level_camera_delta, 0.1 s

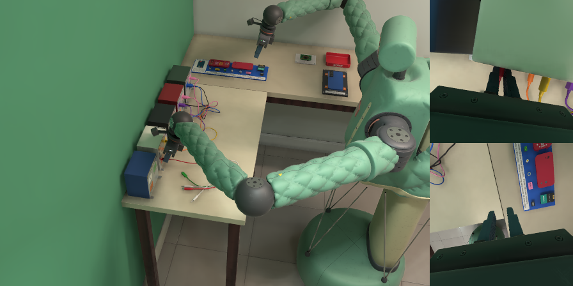R 209 1165 1871, -26 96 5, 19 0 98, 23. L -182 1319 1329, -32 94 5, 18 1 98, 10. Base. Camera 1366, 1 68 73, 100 -1 0

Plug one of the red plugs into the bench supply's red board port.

R499501500500500500500 L488500503501501502490 B500500500
